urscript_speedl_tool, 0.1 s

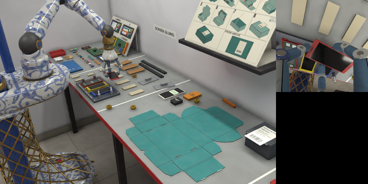R -212 719 1626, -2 100 -1, 34 0 -94, 60, tips 0 -38 146, 33 18 147, -33 18 147. Base. Camera 808, -3 47 88, 100 7 0

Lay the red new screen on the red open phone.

speedl(in_tool([-0.108, -0.091, 0.007, -0.01, -0.08, -1.81]), a=5)
rq_move(174)
set_thumb([0.000, 0.000, 0.000])
set_index([0.000, 0.000, 0.000])
set_middle([0.000, 0.000, 0.000])
set_base([0.000, 0.000, 0.00])
